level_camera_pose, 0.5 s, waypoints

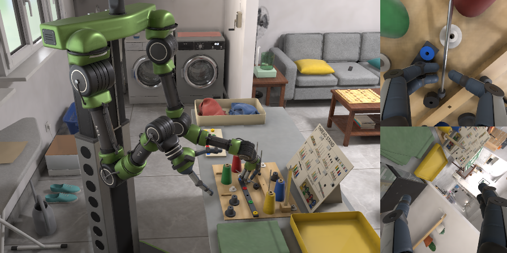R 75 702 1060, 84 49 22, 19 -65 74, 126, tips 0 -75 146, 12 74 147, -12 74 147. L 302 1120 1596, -7 99 9, 76 0 65, 15, tips 0 17 130, 12 -16 131, -12 -16 131. Base. Camera 1932, 0 45 89, 100 0 0
R519675515584549522519435574126t500500500i500500500m500500500 L575780649493599509576500565015t500500500i500500500m500500500 B500500500

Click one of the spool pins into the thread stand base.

L575780649493599508576499565000t500491500i500509500m500509500
